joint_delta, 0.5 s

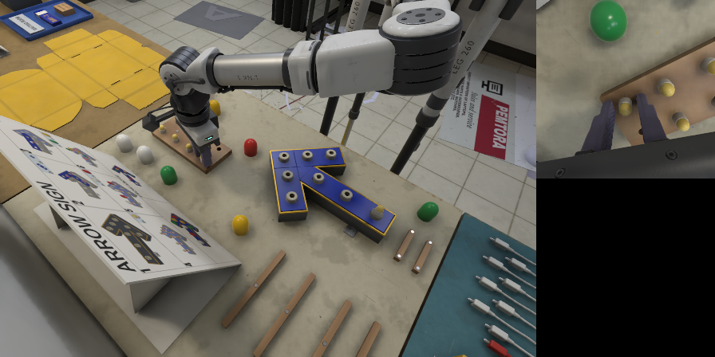R joints -26 96 106 100 87 74 -58, 717 -188 29, 0 0 -100, -24 -97 0, 28. Torso joints 647. Base. Camera 977 205 548, -48 -36 -80, -64 77 4

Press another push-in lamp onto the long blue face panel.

R500500500500500500500479
